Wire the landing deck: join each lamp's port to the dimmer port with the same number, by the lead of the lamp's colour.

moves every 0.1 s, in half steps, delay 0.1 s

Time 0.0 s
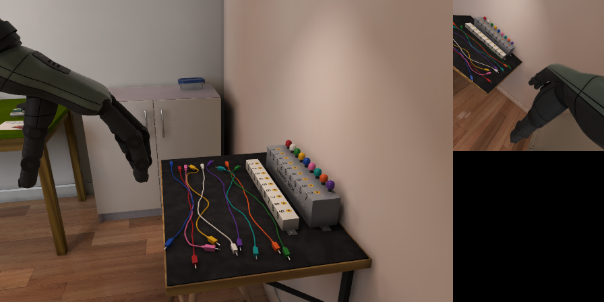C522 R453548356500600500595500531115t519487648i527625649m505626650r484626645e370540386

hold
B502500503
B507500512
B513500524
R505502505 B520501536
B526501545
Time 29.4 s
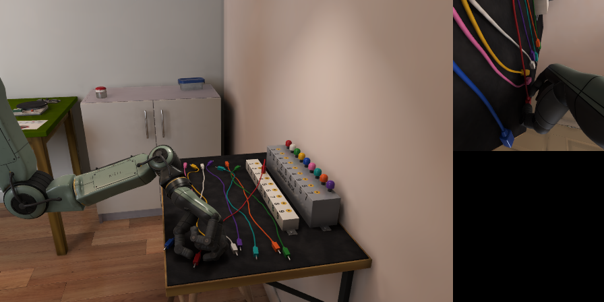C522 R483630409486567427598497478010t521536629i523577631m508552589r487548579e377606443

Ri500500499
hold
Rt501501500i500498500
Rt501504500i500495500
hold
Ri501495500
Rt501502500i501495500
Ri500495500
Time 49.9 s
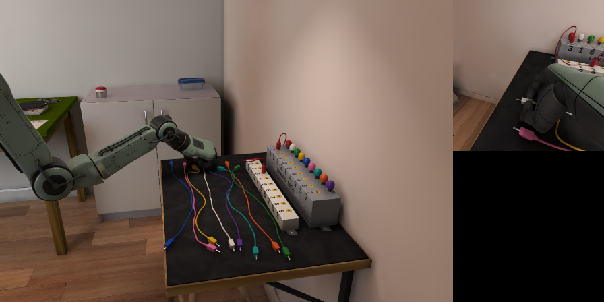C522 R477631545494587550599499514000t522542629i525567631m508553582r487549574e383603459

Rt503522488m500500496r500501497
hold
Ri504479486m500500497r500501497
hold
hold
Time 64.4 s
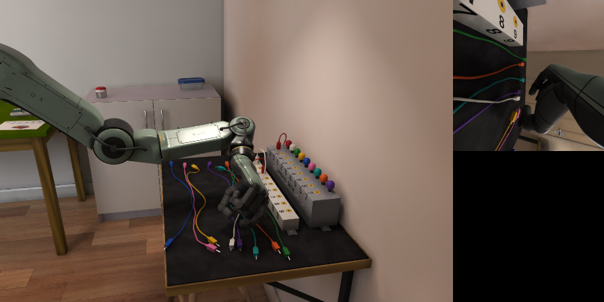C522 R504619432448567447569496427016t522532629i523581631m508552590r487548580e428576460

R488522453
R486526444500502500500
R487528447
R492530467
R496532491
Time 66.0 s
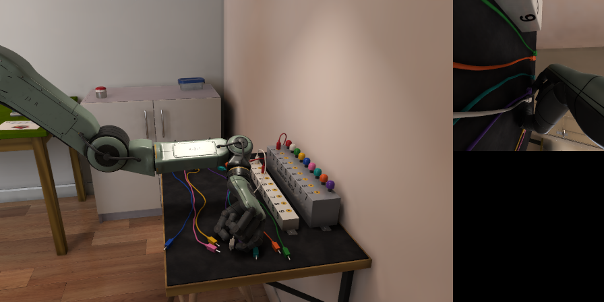C522 R501630424447567448568496427016t521532629i523581631m508552590r487548580e425580456

Rt501504500
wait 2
Rt500497500
Rt501502499i501494498m500500498r500500499
Rt501510496i502487495m500500496r500500496
Rt503518492i504481491
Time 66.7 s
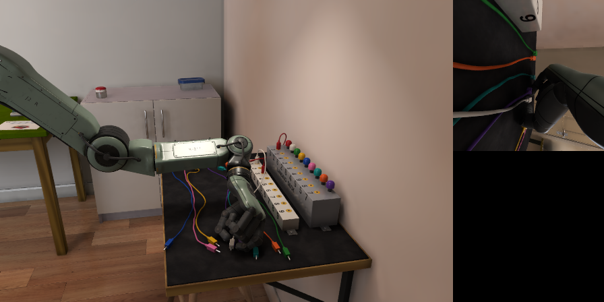C522 R501630424447567448568496427012t522535628i523580630m508552589r487548579e425580456

Rt502516493i503485493m500500496r500500496
Rt501508497i501492497m500500496r500500497
Rt500504499i500496499m500500496r500500497
Rt500502499i500496499m500500496r500501497
Rt500505499i501493499m500500496r500501497
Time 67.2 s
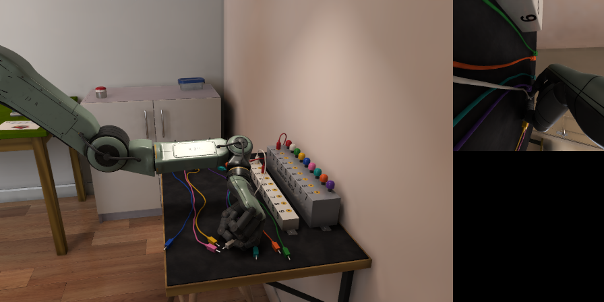C522 R501630424447567448568496427000t523544626i524571628m508552582r487548573e425580456

Ri501493498m500500496r500501497
Rt500507498i501493498m500500497r500501497
Ri502492497m500501498r500501497
Rm500501498r500501498
Rt501507497m500501499r500502499
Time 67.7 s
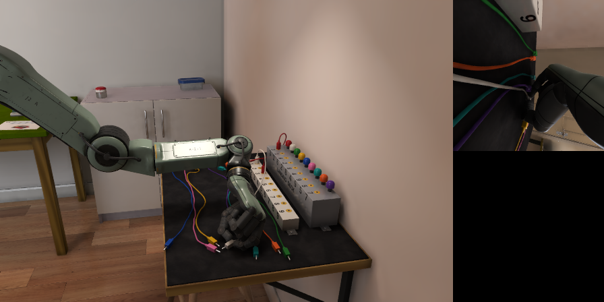C522 R501630424447567448568496427000t522544627i525570629m508553577r487550569e425580456

Rt502510496i501490495
Rt502512495i501488494
Rt502514493i502486492
Rt503513494
Rt503514493
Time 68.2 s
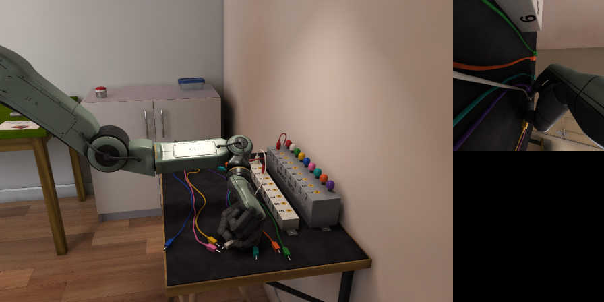C522 R501630424447567448568496427000t522544627i524570630m508554576r487552568e425580456

R500498500t503517491i504483490
R499478502502500499500t503519490i504482489
R500454506506500493500t502515492i503485491m500501499r500500499
R507442529512502485500t502511495i502488494m500501498r500501498
R513442553516502479500t502509496i502490494r500500499
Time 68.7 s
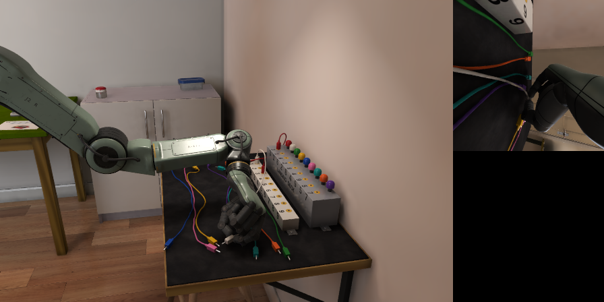C522 R502623425450571450568496427000t522544627i524570630m508554575r487552567e423582456

R519444569519502474500t503512495i503488493m499500500
R520446574522504473500t503514493i503486491m500500501
R519446576524502473500t503516492i503484490r500500501
R517446575524502473500t503517490i503482488
R519450577522504473500t503518490i504481488
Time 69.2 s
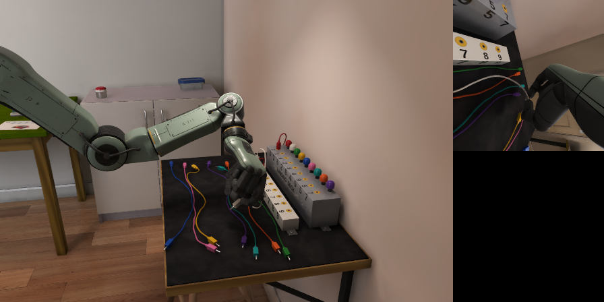C522 R507610443468588466565494425000t522544628i525570630m508555575r487552567e423581460

R519454577522504473500
R520458578524502473500t503517491i504483489
R520462578524502471500t502514493i503486491
R522466578524502471500t502510495i503489493m500500499r500500499
R522472580524502473500t502508496i502490494
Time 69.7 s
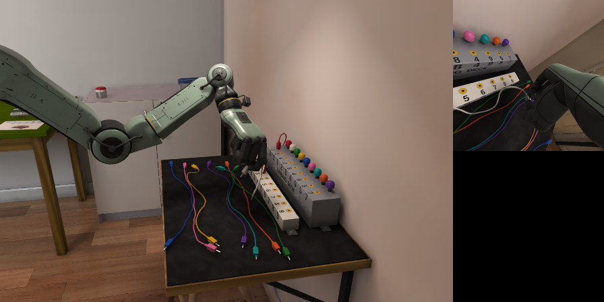C522 R514598466493599487562494422000t522544628i524570630m508555575r487552567e423579467

R526478581522502471500t501507497i501491495m500499500
R525484583522502471500m500500501
R525488583524502471500t501508496r500500501
R527490586524502471500i502491495
R527496586524502471500t501510496i502490494
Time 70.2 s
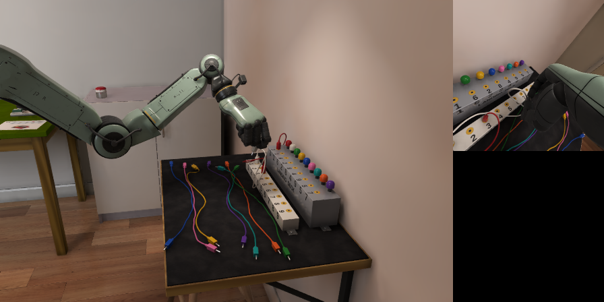C522 R522592490520598509559495419000t523544628i524570630m508554575r487552566e421578473

R529498586524502471500t502512494i503488492
R529500584522502471500t502514493i503486491
R530500581522502473500t502516492i503484490
R541502565519502474500t503517491i503482489
R552506545516502477500t503518490i503481488
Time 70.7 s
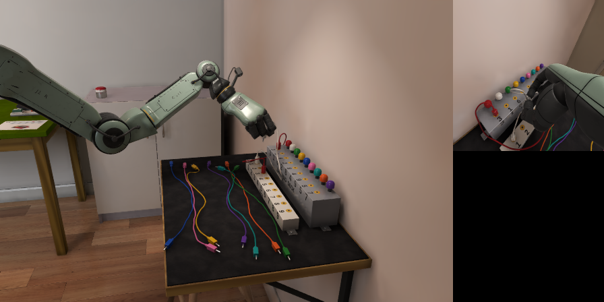C522 R531591515545585528556498417000t523544628i525570630m508554575r487552567e418577480

R561514520515500483500
R562520502510500486500
R545528494506500491500
R522538496
R507544496501500498500
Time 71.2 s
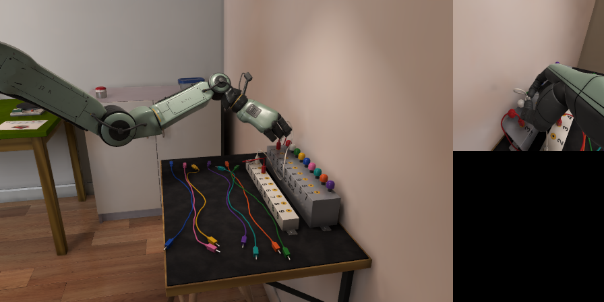C522 R546595522557574537555500416000t523544628i525570630m508554575r487552567e422573481

R501542496t502517491i503483489
R501528496t502513493i502486491m500500499r500500499
R501510498t501509496i501490494m500500498
Rt501507497i502491495m500500499
hold
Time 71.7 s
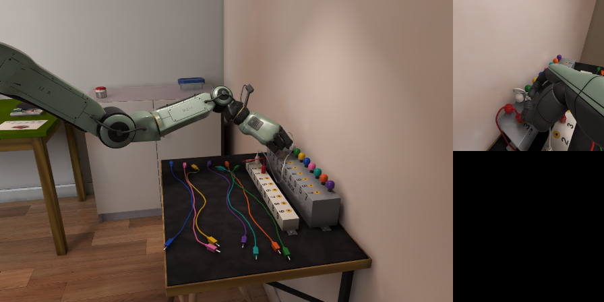C522 R547603522557573537555500416000t523544628i524570630m508555574r487552567e422574480

Rm500500501
R501502498
R499506496499500498500
R499510496
R500512500
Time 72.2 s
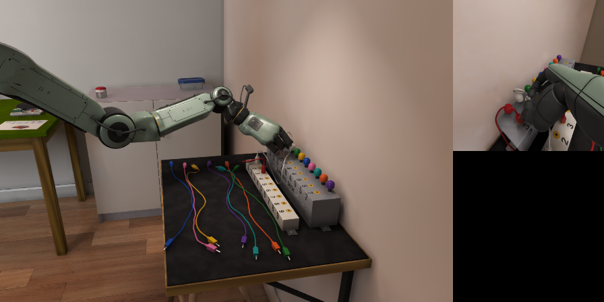C522 R547604521558573537555499416000t523544628i525570630m508554575r487552566e421574480

R500512500
R500512500
Rt501508496i502490494m500500501r500500501
Rt501511495i502489493
Rt501513494i502487492
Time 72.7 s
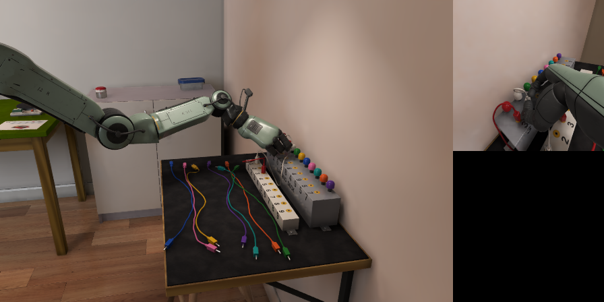C522 R547606521558573537555498416000t523544628i525570630m508554575r487552566e421575480

Rt502515493i503485491
Rt502518490i504482488
R501508498t502519490i501482488
R501510498
R501518498t504519489
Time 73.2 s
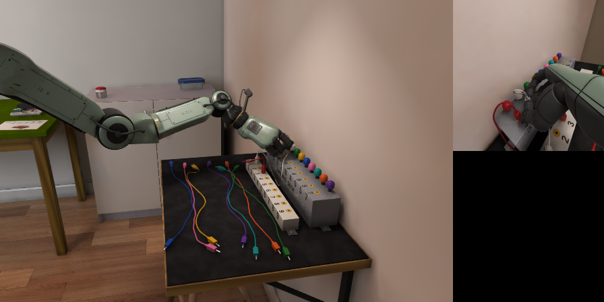C522 R547606521558573537555498416000t522544628i527569629m508555576r487552567e421575480

R502522501
R502526501
R502526501
R500522500t501521488i503481489
R500516500
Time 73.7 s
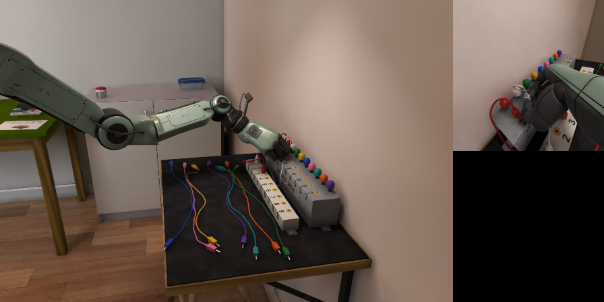C522 R547610521558573537555498416000t524543628i525569630m508555576r487552567e421575479

R500514500
hold
hold
R500506500t500519489i501483490m500499501r500499501
R500500500t499508495i500493495m500499506r500498505
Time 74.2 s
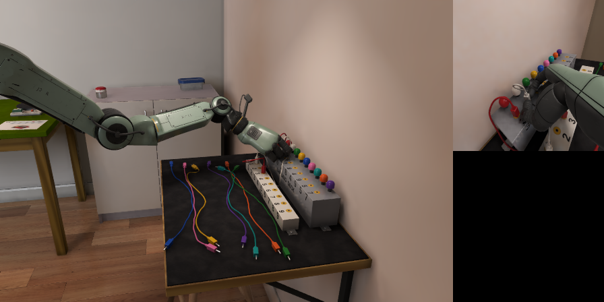C522 R547611521558572537555498416000t525544628i526569630m508554576r487552567e421575479

Rt498495500i498504500m500500507r500497508
Rt498490502i497509501m500498510r500499506
R501500498t498488503i498510502m500499509r500499507
R499498498t498490502i497507501r500499505
R489496495t498493500i498502500r500499504
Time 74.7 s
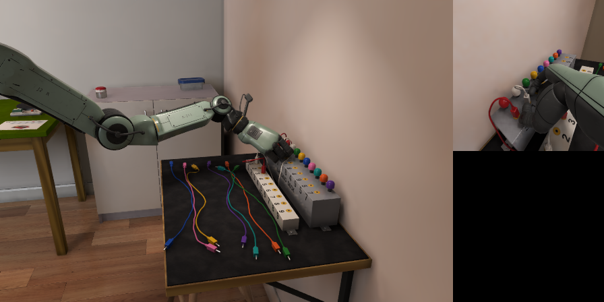C522 R547610521558573537555498416011t523535629i524578631m508552588r487549577e421575479

R478488488
R472470482t499499499i500499500
R470454482500500500500t500503500
R463454482499500502500
R456460486497500503500t501503500
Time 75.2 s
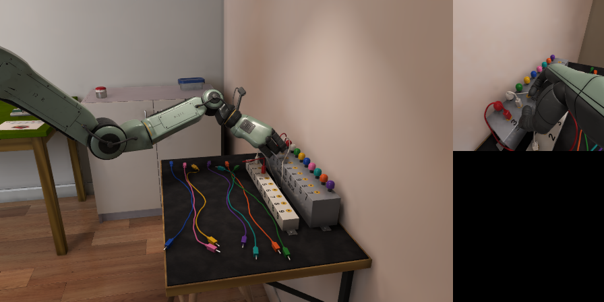C522 R540603517558573536555498416015t521532629i523579631m508552590r487548580e416581476

R438486494496498507500
R419514499493494511500
R410530503493494511500
R407536506493494512500
R414546510492494514500
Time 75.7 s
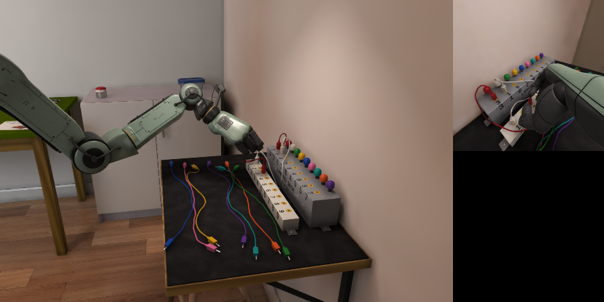C522 R517605516550580534558499419013t522534629i523579631m508552590r487548580e402592472

R427554518493494512500
R443564526493494512500
R461568531493494512500
R480544521
hold
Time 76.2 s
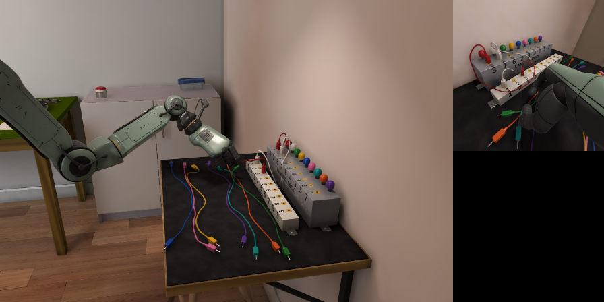C522 R503620521540586531562500422013t522534629i523579631m508552590r487548580e394595472

R498500499499500502500
hold
hold
R514514518500488500500i500498500
R526528534500478500500i500498499
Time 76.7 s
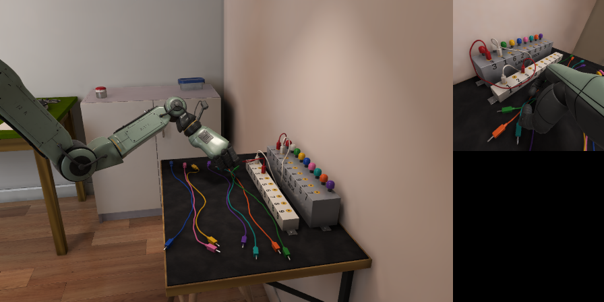C522 R503621522539587531563500422013t522534629i523579631m508552590r487548580e394595472

R526534534500478500500t500505498i501494498m500500498r500500498
R522532527500484500500t500502500i500499500m499500500r500500501
R513528520t500503499i500497499m500500499r500500499
R507524514t500499501i500502501m500500501r500500501
R505516514502498499500
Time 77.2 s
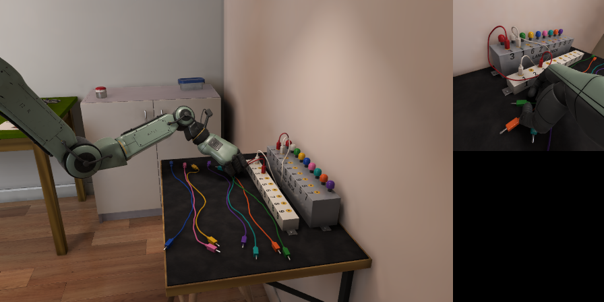C522 R508630530534587536573500432007t522537628i524575630m508552589r487548579e397593473

R505506514
R504502509500500500500
hold
hold
hold
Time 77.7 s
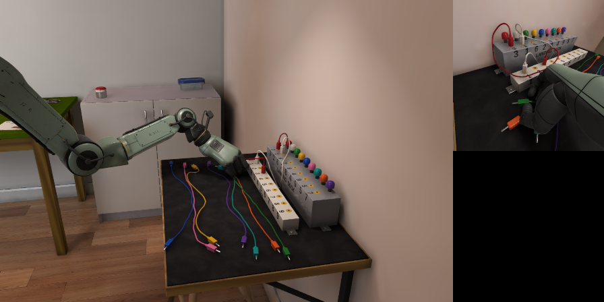C522 R509631532534587537574500432009t522537629i524576631m508552590r487548580e398592475

Rt500499500
R501500504
R501500513
R500502515
hold
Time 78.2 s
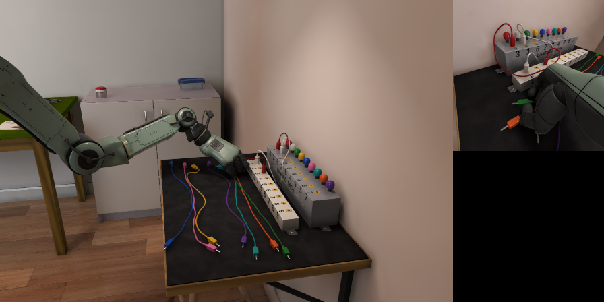C522 R509631534534587537574500432009t522536628i524576631m508552590r487548580e399592475

hold
Rt500499501
hold
hold
hold
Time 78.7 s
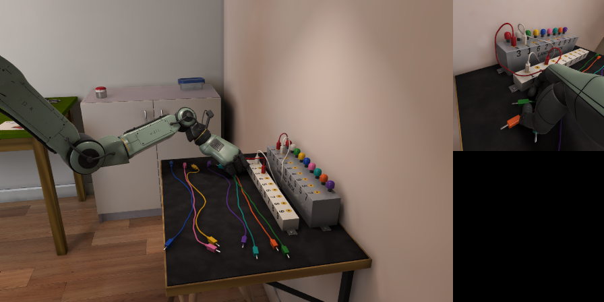C522 R509631534534587537574500432009t522536629i524576631m508552590r487549580e399592476

hold
R502500509
R502500517
hold
Rr500499500
hold
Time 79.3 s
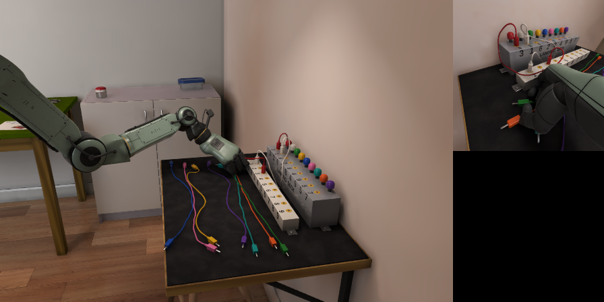C522 R509631536534587537574500432009t522536629i524576631m508552590r487549580e400591477

Rt501499500
hold
Rt500501500i500498500
Rt500505500i500495500r500501500
hold
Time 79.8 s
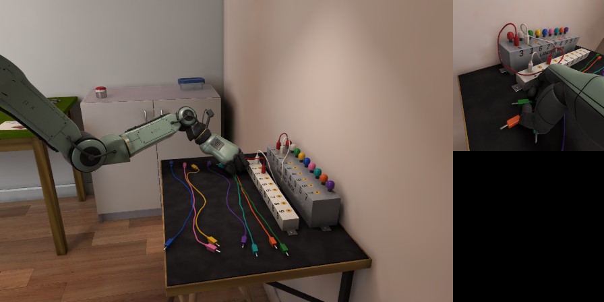C522 R509631536534587537574500432009t523536629i524576631m508552590r487548580e400591477

Ri501495500
Ri501495500
Ri501495500
Rt499499500i500495500
Rt500506497i501494497m500500498r500500498
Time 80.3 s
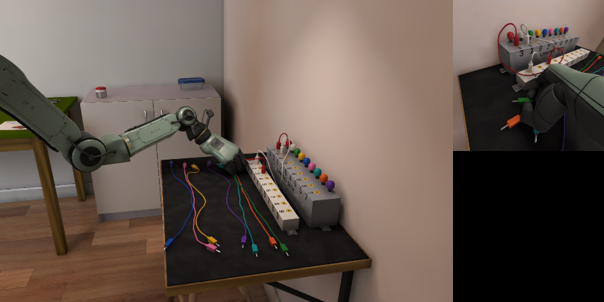C522 R509631536534587537574500432001t523540629i525568631m508552590r487549580e400591477

Rt501513494i502489494m500499496r500500496
Rt502518491i503485491
Ri503485491m500500496r500500496
Rt503516492m500500496r500500497
Rt502513494i502488493m500500496r500500497
